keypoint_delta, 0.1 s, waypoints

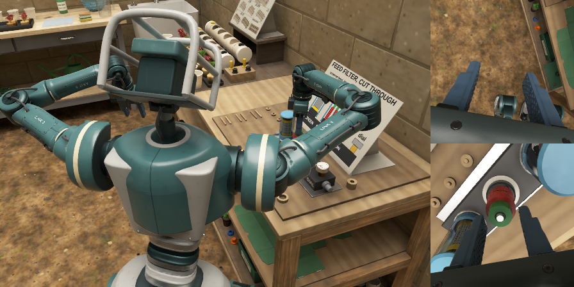R 273 679 1103, 0 100 0, -25 0 -97, 39. L -309 599 1112, 7 94 33, 98 0 -21, 51. Base. Camera 834, -2 55 83, 100 4 0

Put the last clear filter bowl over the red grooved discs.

R496463488499499507518502504 L499502499500499501500499501 B500500500
